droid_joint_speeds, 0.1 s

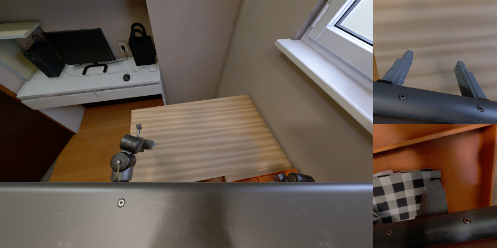R joints -5 -1 71 91 -58 -86 -113, 189 -522 18, -2 -1 -100, 98 19 -3, 0. L joints -10 0 0 118 -18 -83 8, 419 234 146, 42 -3 -91, -17 -98 -5, 70. Torso joints 943. Base. Head 0 58. Camera 118 1 844, 53 0 -85, 0 -100 0

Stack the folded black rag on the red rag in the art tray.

[0.02, 0.04, -0.11, -0.04, 0.06, -0.01, 0.05, 0.96, 0.00, 0.01, -0.01, 0.00, 0.00, 0.00, 0.01, 0.36, 0.000, 0.000, 0.000, 0.00, 0.00, 0.00]
